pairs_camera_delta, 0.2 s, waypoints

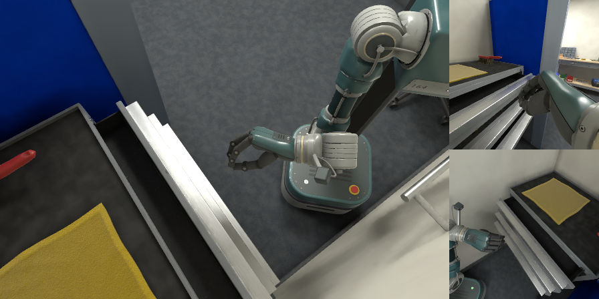R 24 33 693, -70 51 50, -66 -73 -19, 0, tips 16 43 121, 21 53 124, 4 57 124, -12 59 122, -28 61 109. Camera 962, 0 -40 -91

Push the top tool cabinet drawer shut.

position x=-8 y=+21 z=+19 rotation rx=+7.5 ry=-2.1 rz=-6.2 grip=+7 thumb thumb_x=-1 thumb_y=-8 thumb_z=+3 index index_x=+0 index_y=+5 index_z=+2 middle middle_x=+0 middle_y=+1 middle_z=+2 ring ring_x=+0 ring_y=+1 ring_z=+0 little little_x=+0 little_y=+0 little_z=+0
